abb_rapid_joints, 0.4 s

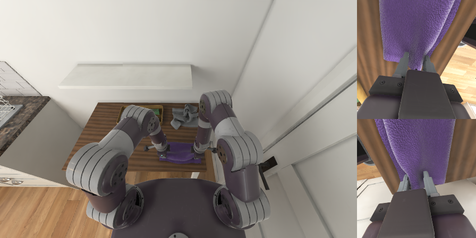R joints -14 44 28 115 0 -13 -76, 357 -115 35, 12 3 -99, 99 0 12, 37. L joints -18 19 70 81 0 5 -73, 363 93 37, 9 -3 -100, -100 1 -9, 40. Torso joints 816. Base. Head 0 52. Camera 18 0 845, 61 0 -79, 0 -100 0
T_ROB_R: MoveAbsJ [-14.1,44.2,27.5,114.5,-0.1,-13.2,-76.0], vmax, fine, tool0;
T_ROB_R: g_MoveTo 36.6;
T_ROB_L: MoveAbsJ [-17.6,18.7,69.8,80.6,0.1,5.4,-72.9], vmax, fine, tool0;
T_ROB_L: g_MoveTo 39.5;
Set_torso [816.0];
Set_base [0.0,0.0,0.0];
Set_head [0.0,52.1];

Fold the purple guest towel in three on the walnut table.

T_ROB_R: MoveAbsJ [-14.0,43.9,27.2,114.5,-0.3,-12.4,-75.8], vmax, fine, tool0;
T_ROB_R: g_MoveTo 20.8;
T_ROB_L: MoveAbsJ [-17.6,18.0,69.8,81.0,-1.2,5.3,-71.6], vmax, fine, tool0;
T_ROB_L: g_MoveTo 23.6;
Set_base [0.2,-0.1,0.0];
